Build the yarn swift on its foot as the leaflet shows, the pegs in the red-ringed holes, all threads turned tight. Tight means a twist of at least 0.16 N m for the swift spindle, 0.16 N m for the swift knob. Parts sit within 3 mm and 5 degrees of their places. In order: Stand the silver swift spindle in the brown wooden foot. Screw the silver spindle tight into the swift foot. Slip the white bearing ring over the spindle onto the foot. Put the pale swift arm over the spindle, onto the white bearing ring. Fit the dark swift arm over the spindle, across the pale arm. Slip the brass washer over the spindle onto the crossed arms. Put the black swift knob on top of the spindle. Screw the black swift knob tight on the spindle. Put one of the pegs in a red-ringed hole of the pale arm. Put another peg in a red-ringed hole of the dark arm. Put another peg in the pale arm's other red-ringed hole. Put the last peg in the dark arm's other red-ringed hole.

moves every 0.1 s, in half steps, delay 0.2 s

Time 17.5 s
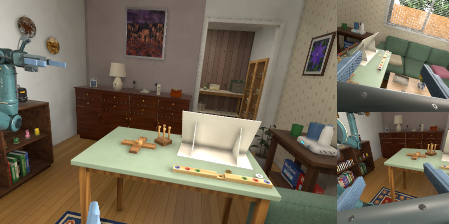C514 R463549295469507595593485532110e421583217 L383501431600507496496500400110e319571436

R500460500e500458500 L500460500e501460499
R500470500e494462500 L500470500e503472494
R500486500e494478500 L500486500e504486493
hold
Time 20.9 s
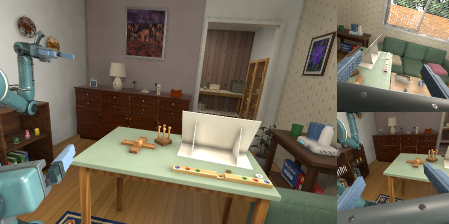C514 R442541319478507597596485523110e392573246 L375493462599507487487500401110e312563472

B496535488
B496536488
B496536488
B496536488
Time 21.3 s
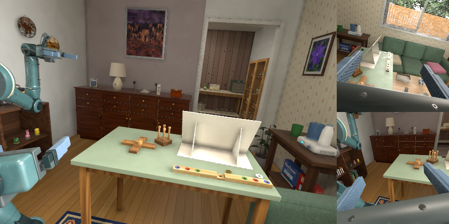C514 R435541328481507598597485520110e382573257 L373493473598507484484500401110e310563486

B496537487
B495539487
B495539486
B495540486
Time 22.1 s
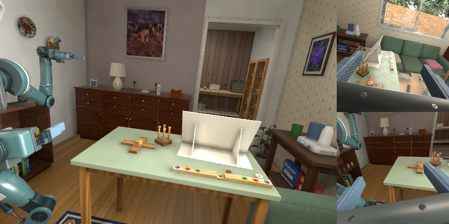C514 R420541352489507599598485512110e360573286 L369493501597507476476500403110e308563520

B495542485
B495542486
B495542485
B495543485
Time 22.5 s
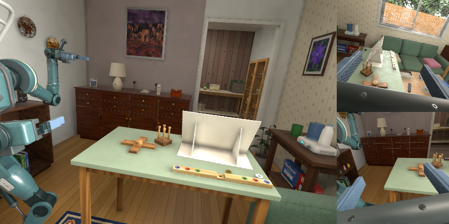C514 R413541362492507599598485509110e353573297 L368493513596507472472500404110e307563533

B495544485
B495544486
B495543486
B495543485
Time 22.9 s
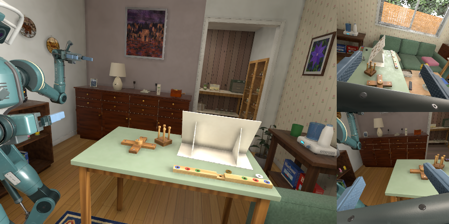C514 R406541375497507600599485504110e343573313 L368493528595507468468500405110e308563550

B495543485
B495543485
B495543485
B495543485
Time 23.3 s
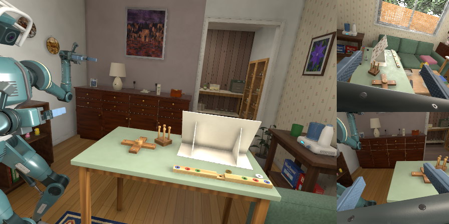C514 R399541390501507600599485500110e332573333 L368493545593507464464500407110e309563572

B495543485
B495543486
B495542486
B495542486
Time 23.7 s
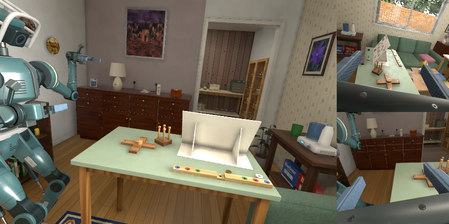C514 R394541402505507600599485496110e325573345 L369493558591507460460500408110e311563585

B495541486
B496541486
B496540486
B495540486
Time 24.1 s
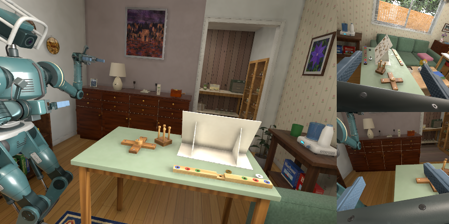C514 R389541416509507599598485492110e318573362 L370493572590507456456500410110e313563602

B495539487
B495538487
B496537487
B496537487
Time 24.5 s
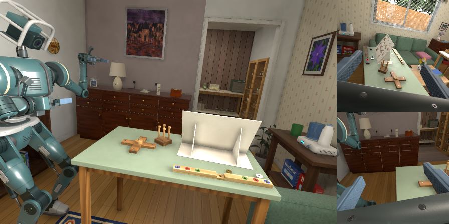C514 R384541429513507599598485488110e312573378 L372493585588507453453500412110e316563617

B496536488
B496535488
B496534488
B496534488
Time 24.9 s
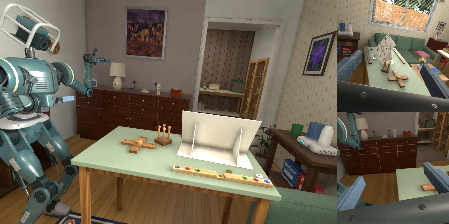C514 R381541441517507598598485484110e306573392 L374493598586507450450500414110e320563632

B496533489
B496531490
B496530490
B497529490
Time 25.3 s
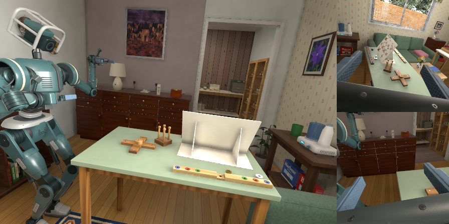C514 R378541453521507598597485481110e301573409 L377493611584507446446500416110e324563648

B497528490
B497527491
B497526491
B497525492
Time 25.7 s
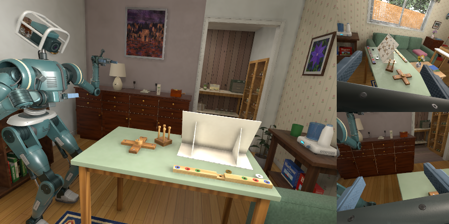C514 R376541463523507597596485478110e298573421 L379493620583507444444500417110e328563659

B497523492
B497522492
B497520493
B498519494
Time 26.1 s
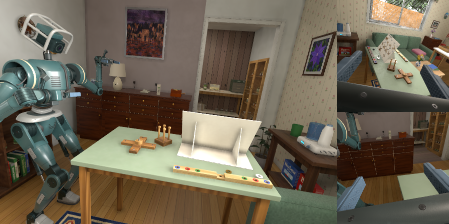C514 R374541471526507596596485476110e295573431 L382493628581507442442500419110e331563668

B498518494
B498517494
B498515495
B498514495
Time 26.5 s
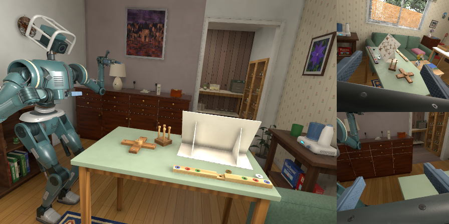C514 R373541477528507596595485474110e293573438 L383493634580507441440500420110e334563675

B498512496
B499511496
B499509497
B499508497
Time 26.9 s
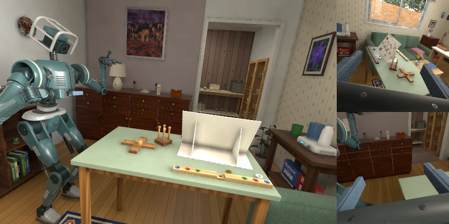C514 R372541482529507596595485473110e292573443 L385493639579507440439500420110e335563680

B499506498
B499505498
B500503499
B500502499
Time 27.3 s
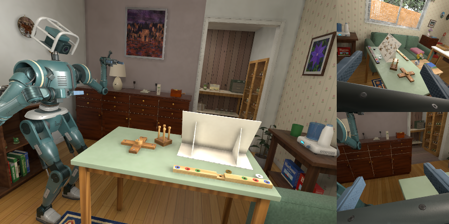C514 R372541484529507595595485472110e291573446 L385493641579507439439500421110e336563682

hold
B500502498
B500504496
B500507494
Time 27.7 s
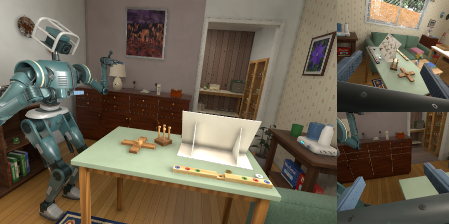C514 R372541485530507595595485472110e291573447 L386493642579507439439500421110e337563683

B501509492
B501512490
B501514487
B501516485
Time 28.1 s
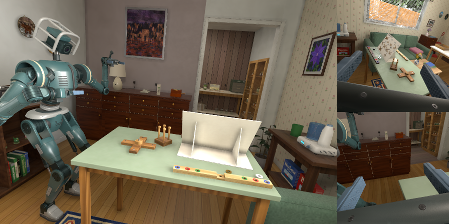C514 R371541486532507595594485470110e290573450 L388493643578507437437500422110e340563685

B501518483
B501520481
B502522479
B502524477
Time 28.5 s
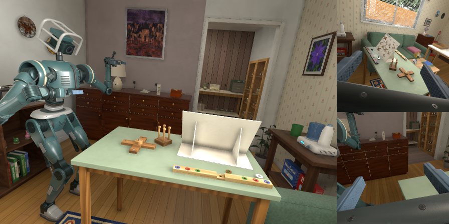C514 R369541489536507593593485466110e286573458 L393493645575507434434500425110e348563690

B502527475
B502529473
B503530472
B503531471
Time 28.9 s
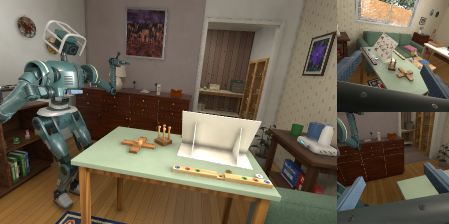C514 R367541493541507591590485460110e283573466 L400493647571507430429500429110e357563694

B503533469
B503535467
B503536466
B503537465
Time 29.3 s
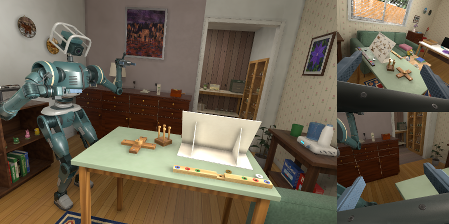C514 R365541500550507586586485452110e277573483 L412493650563507423423500436110e376563702

B503538464
B503539463
B504540463
B504540462
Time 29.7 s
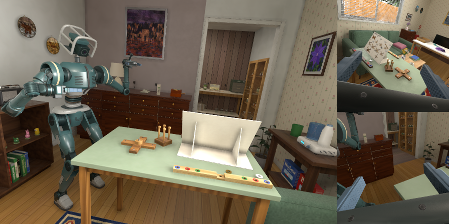C514 R362541508558507581581485443110e274573500 L425493653555507417417500445110e394563708

B504541461
B503542460
B504542460
B504542461
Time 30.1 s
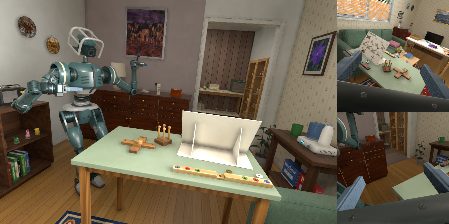C514 R361541517567507574574485434110e272573519 L440493653546507411411500454110e415563711

B504542461
B504542461
B504542460
B504541461
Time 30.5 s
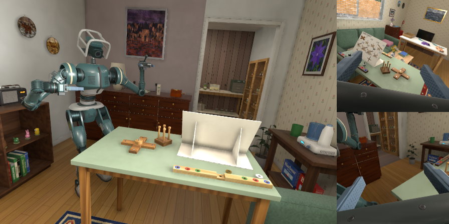C514 R361541526575507566566485426110e272573538 L454493652535507407406500465110e437563713

B503541461
B503540462
B503540463
B504539464
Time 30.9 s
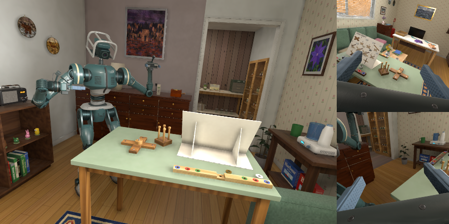C514 R361541534581507558558485420110e274573552 L467493650526507404403500474110e452563713

B504538465
B503536466
B503535467
B503533468
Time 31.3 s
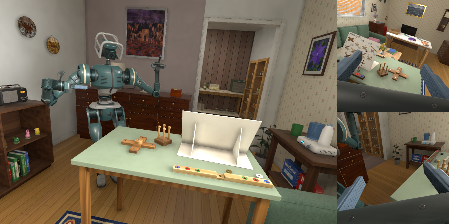C514 R362541542587507549549485414110e278573570 L480493647515507401401500485110e472563710

B503532469
B502530471
B502529473
B502527475
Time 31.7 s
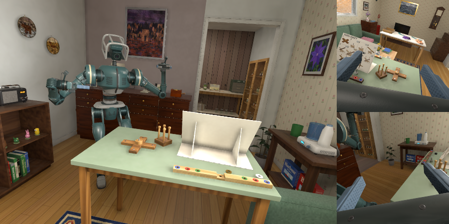C514 R364541549591507540541485410110e282573584 L491493642506507400400500494110e489563706

B502525476
B502523478
B501521480
B501519482
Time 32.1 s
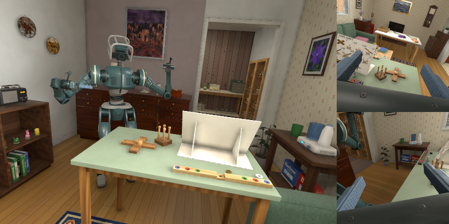C514 R366541555594507533533485407110e288573599 L501493637498507400400500502110e505563701

B501517484
B501515487
B501512489
B501510491
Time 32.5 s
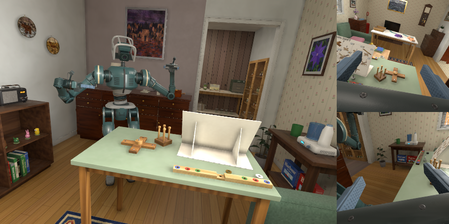C514 R368541559596507528529485405110e292573606 L506493634493507401400500507110e514563698

B501508493
B500505495
B500503497
hold
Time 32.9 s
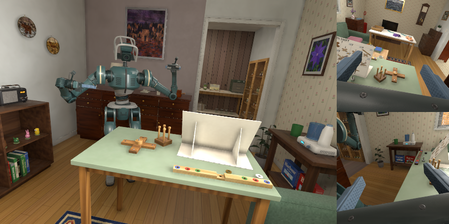C514 R369541561596507526526485405110e294573609 L509493633490507401400500510110e518563696

B501502499
B502503499
B503506498
B503508497
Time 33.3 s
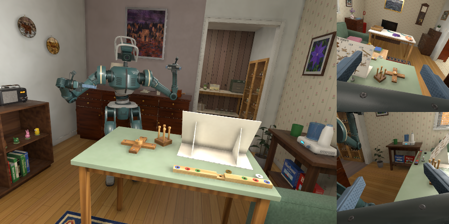C514 R369541561596507525526485405110e294573609 L509493632490507401401500510110e518563696

B504510496
B505512495
B507514495
B507516494
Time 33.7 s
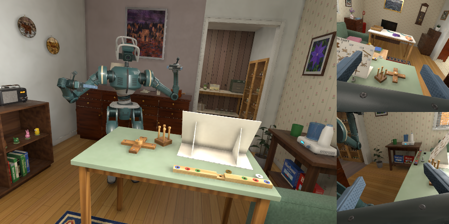C514 R371541561597507524525485404110e297573610 L512493631489507401401500511110e522563694

B508518493
B509520492
B510522492
B511524492
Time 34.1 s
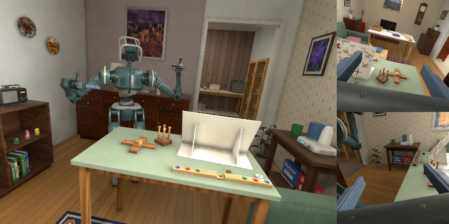C514 R377541561597507523524485404110e303573611 L519493629487507401401500513110e529563692

B511525491
B512526490
B513528489
B514530488
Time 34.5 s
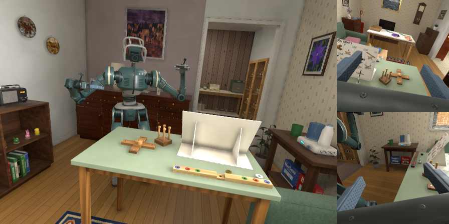C514 R385541560598507520521485404110e312573612 L528493625485507401401500515110e540563687

B514531488
B514533488
B515534487
B516535486
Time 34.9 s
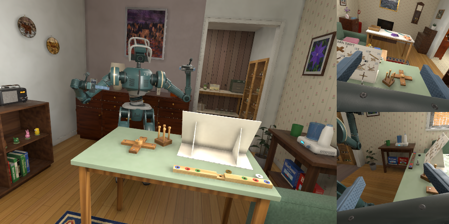C514 R396541560598507517518485403110e327573614 L542493618481507402402500519110e558563680

B517536486
B517537486
B518538486
B518539485
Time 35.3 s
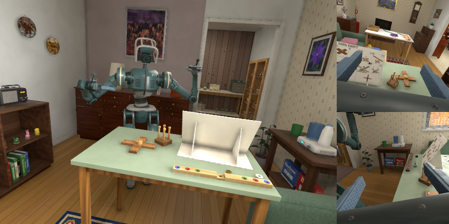C514 R406541559599507513514485402110e337573615 L554493612478507403403500522110e570563674

B518540485
B518541485
B519541485
B519541484
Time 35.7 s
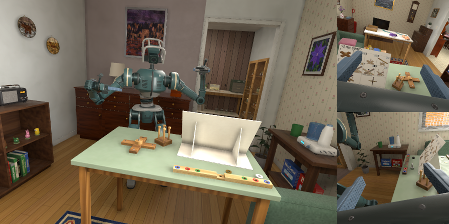C514 R419541557599507509510485402110e353573616 L569493604474507404404500526110e588563665

B519542484
B519542484
B520542484
B520542484
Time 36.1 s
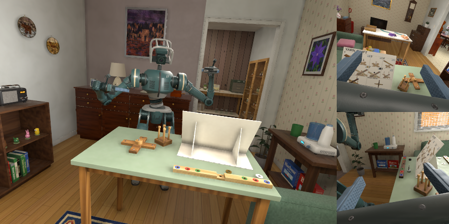C514 R434541554600507504505485401110e373573617 L586493593469507405405500531110e611563652

B520543484
B519543484
B519542484
B519541484
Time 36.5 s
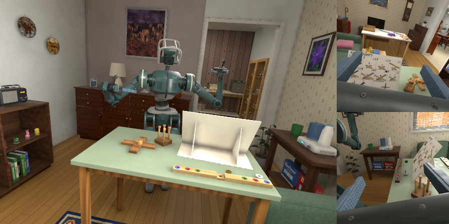C514 R446541550600507500501485401110e386573616 L600493584465507407406500535110e625563643

B519541484
B519541484
B519540485
B518539485
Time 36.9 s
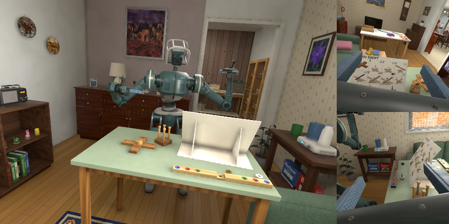C514 R461541546600507495496485401110e407573615 L617493571460507409408500540110e646563627

B518539485
B517538486
B517537486
B516535487
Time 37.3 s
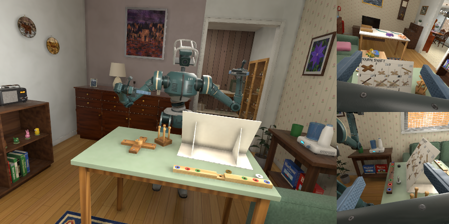C514 R472541542599507491492485402110e418573613 L628493561457507410410500544110e658563618

B516534487
B515533487
B514532487
B514531488
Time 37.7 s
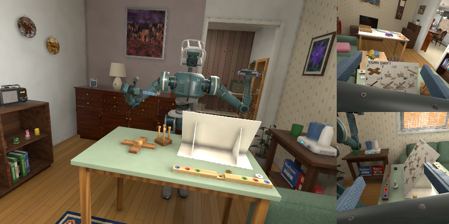C514 R483541538599507487488485402110e432573611 L640493551453507412412500547110e672563606

B513529490
B513527490
B512526490
B511524491
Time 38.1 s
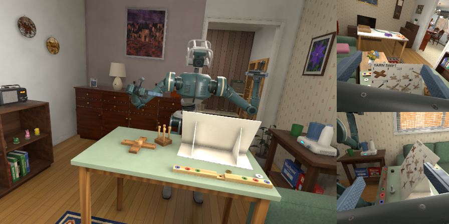C514 R494541533598507483485485402110e447573608 L651493540450507414414500550110e686563593

B510523492
B509521492
B508519492
B507517493
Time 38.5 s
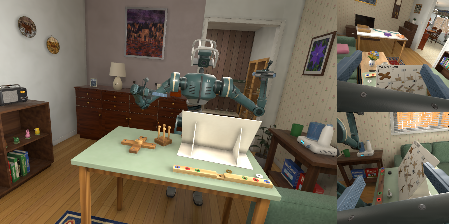C514 R500541530598507481482485403110e454573606 L658493534448507415415500552110e693563587

B507515495
B506513496
B505511496
B504509496
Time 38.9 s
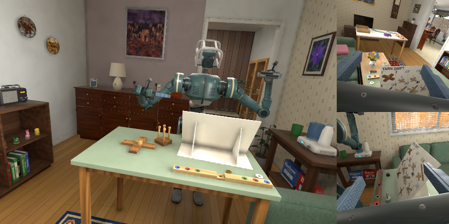C514 R506541527597507479480485403110e462573604 L664493528446507416416500554110e700563580

B503507497
B502505498
hold
hold
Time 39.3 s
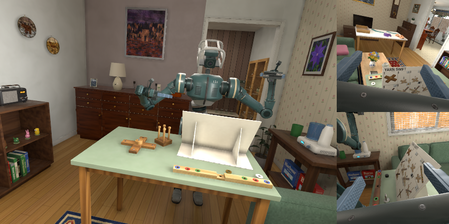C514 R509541526597507478479485403110e465573603 L666493525445507417416500555110e703563577

hold
R498510490503504508460
R501524479508510518460
R515536478513518529460
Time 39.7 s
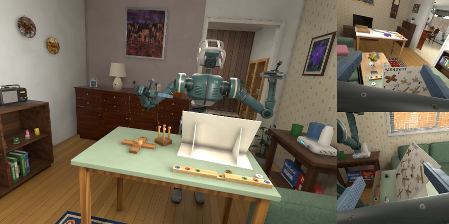C514 R509541526597508478479485403110e464573603 L666493525445507417416500555110e703563577

R531546485518522539460
R544550492521526545465
R549552497524528545500
R552552497525530543500
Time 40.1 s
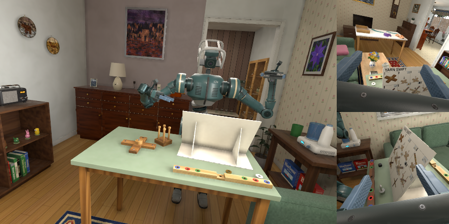C514 R513549522589532468470489405075e459565606 L666493525445507417416500555110e703563577

R552554494527530542500e472440468
R552556489529530542500e490468432
R551558487532530539500e514502401
R553560487532532536500e539526383
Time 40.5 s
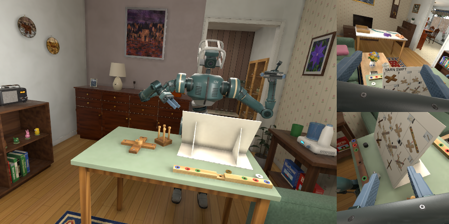C514 R522559521570560461455494411054e454556605 L666493525445507417416500555110e703563577

R556564493532532536500e559538377
R562568504533532534500
R567572514536532534500
R571576524536532532500e581512397
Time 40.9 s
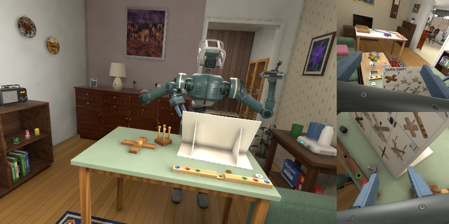C514 R533571519542584465438499422054e460559582 L666493524445507417416500555110e703563577

R573576531536530529500e571490408
R569574535533528526500e566480419
R563568535530524523500e563478430
R550554528523518516500e551480449
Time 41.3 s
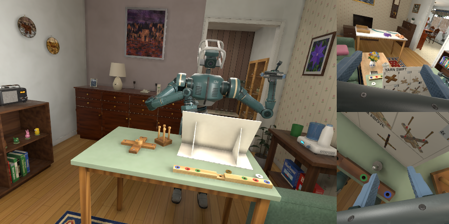C514 R550589524512598485420501440054e480561556 L666493524445507417416500555110e703563577

R536536520517514511500e536484465
R517518511e519492483
Re504496496
hold
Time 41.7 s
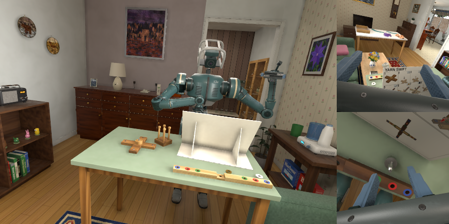C514 R559599529500600500413500450054e488558548 L666493524445507417416500555110e703563577

R500500500
R501506501
R500526503
R497548503
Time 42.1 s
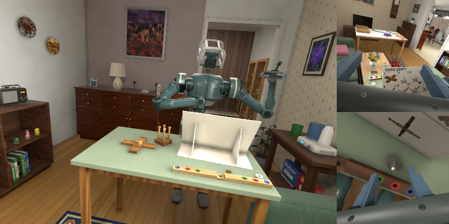C514 R559599529500600500413500450054e488558548 L666493524445507417416500555110e703563577

R497566503
R497574503
R499568501
R499552501
